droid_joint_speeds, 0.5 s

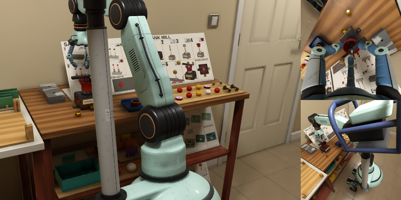R joints -8 18 69 -2 83 -6, 517 65 213, 1 -1 -100, 97 24 0, 44, tips 0 -30 147, 26 15 146, -25 15 147. Torso joints 192. Base. Camera -824 518 600, 80 -48 -37, -50 -86 4

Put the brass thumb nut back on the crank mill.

[-0.24, -0.24, 0.69, -0.04, -0.44, -0.96, 0.72, 0.000, 0.001, 0.003, 0.003, 0.003, 0.003, -0.006, 0.003, 0.002, 0.000, 0.000, 0.000, 0.000]
